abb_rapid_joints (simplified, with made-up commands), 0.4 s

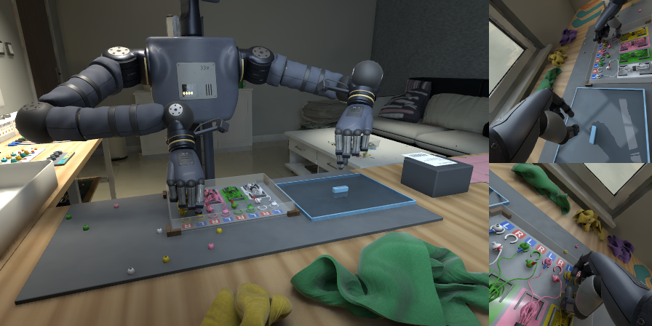R joints 65 34 -83 115 31 -86 81, 508 -78 24, 1 0 -100, 100 -1 1, 11, tips 17 28 106, 18 65 106, 6 43 74, -10 40 66, -21 39 60. L joints 52 64 -47 104 86 -66 -16, 528 277 105, 0 0 -100, -67 74 0, 7, tips 15 -31 125, 15 -63 126, 7 -44 75, -10 -40 66, -21 -39 60. Torso joints 551. Base. Camera 1110 -147 324, -91 28 -30, 29 96 -2
T_ROB_R: MoveAbsJ [64.6,34.1,-82.6,115.5,31.1,-85.9,81.0], v10, fine, tool0;
T_ROB_R: g_MoveTo 10.8;
T_ROB_R: Set_thumb [17.4,28.4,106.1];
T_ROB_R: Set_index [17.6,65.4,106.1];
T_ROB_R: Set_middle [6.5,43.2,74.4];
T_ROB_R: Set_ring [-9.6,40.3,66.4];
T_ROB_R: Set_little [-21.2,39.0,59.8];
T_ROB_L: MoveAbsJ [51.8,63.6,-46.8,104.1,86.3,-65.7,-16.0], v10, fine, tool0;
T_ROB_L: g_MoveTo 7.0;
T_ROB_L: Set_thumb [14.7,-31.4,124.7];
T_ROB_L: Set_index [15.4,-62.8,125.7];
T_ROB_L: Set_middle [6.7,-43.9,74.6];
T_ROB_L: Set_ring [-9.7,-40.5,65.8];
T_ROB_L: Set_little [-21.1,-39.2,59.6];
Set_torso [551.2];
Set_base [0.0,0.0,0.0];

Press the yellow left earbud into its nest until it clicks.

T_ROB_R: MoveAbsJ [64.4,34.0,-82.8,115.3,31.4,-85.9,80.9], v10, fine, tool0;
T_ROB_R: g_MoveTo 11.0;
T_ROB_R: Set_thumb [17.2,29.0,105.8];
T_ROB_R: Set_index [16.7,66.1,108.9];
T_ROB_R: Set_middle [6.4,43.3,74.8];
T_ROB_R: Set_ring [-9.6,40.3,66.5];
T_ROB_R: Set_little [-20.9,39.0,60.2];
T_ROB_L: MoveAbsJ [51.9,63.4,-46.9,104.3,86.0,-65.8,-15.6], v10, fine, tool0;
T_ROB_L: g_MoveTo 9.4;
T_ROB_L: Set_thumb [15.7,-28.4,124.7];
T_ROB_L: Set_index [15.4,-64.8,125.7];
T_ROB_L: Set_middle [6.6,-43.9,74.7];
T_ROB_L: Set_little [-21.6,-39.5,59.1];
Set_base [0.1,0.0,0.0];
